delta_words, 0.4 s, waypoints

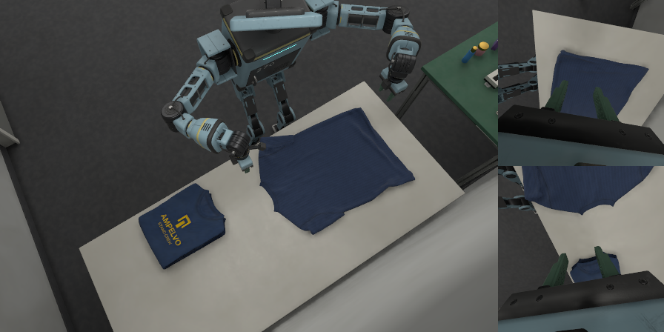R -93 1314 510, 2 100 0, 44 -1 -90, 51. L 525 1314 828, -1 100 0, 46 1 -89, 48. Base. Camera 1623, -5 93 36, 100 5 0

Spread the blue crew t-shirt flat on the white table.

R up 1 away 1 tipaway 0 L away 1 B506491538
